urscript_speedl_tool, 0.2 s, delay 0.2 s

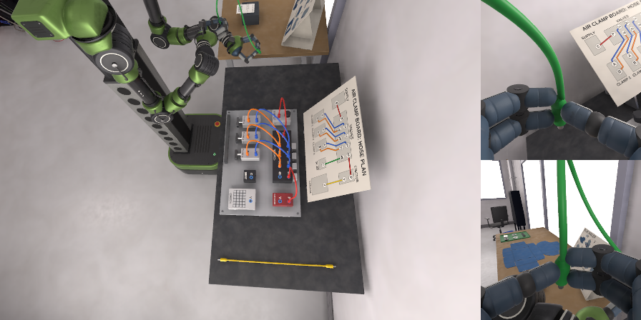R -169 745 894, 48 0 88, 87 -6 -48, 4, tips 0 -9 127, 12 12 131, -12 12 132. L -15 886 846, 93 -1 -37, -32 48 -82, 4, tips 0 9 127, 12 -12 131, -12 -13 132. Base. Camera 2014, -11 94 33, 99 11 0

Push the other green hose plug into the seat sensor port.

speedl(in_tool([0.001, -0.002, 0.000, 0.00, 0.00, 0.00]), a=5) # right
rq_move(255) # right
set_thumb([0.000, 0.000, 0.000]) # right
set_index([0.000, 0.000, 0.000]) # right
set_middle([0.000, 0.000, 0.000]) # right
speedl(in_tool([0.000, 0.000, 0.000, 0.00, 0.00, 0.00]), a=5) # left
rq_move(255) # left
set_thumb([0.000, 0.000, 0.000]) # left
set_index([0.000, 0.000, 0.000]) # left
set_middle([0.000, 0.000, 0.000]) # left
set_base([0.022, -0.254, 0.00])
